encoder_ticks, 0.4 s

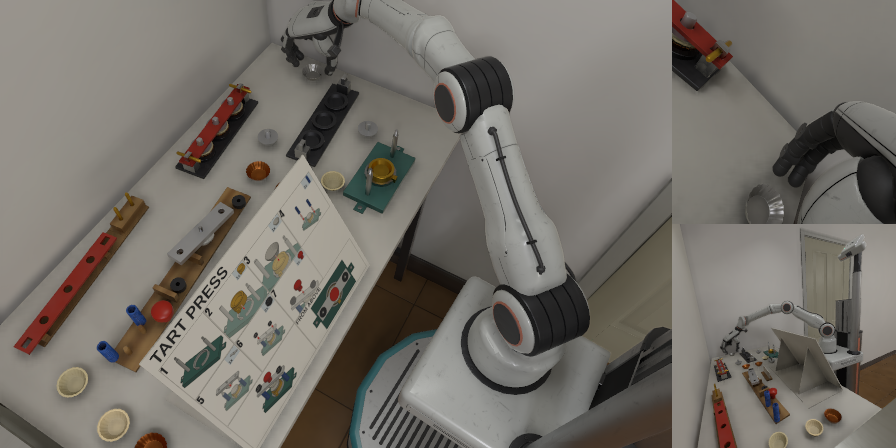R joints 33 51 57 15 46 -72, 788 -396 46, 4 -19 -98, 99 13 2, 67, tips 21 22 176, 33 111 178, 9 111 177, -14 57 94, -30 56 85. Torso joints 455. Base. Camera 152 467 973, 29 -45 -84, -83 -56 2
2428,2623,2695,2218,2572,1225,67,21,22,176,33,111,178,9,111,177,-14,57,94,-30,56,85,455,0,0,2048

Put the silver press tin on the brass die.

2427,2630,2714,2242,2544,1214,67,21,22,176,33,111,178,9,111,178,-14,57,94,-30,56,85,455,0,0,2048
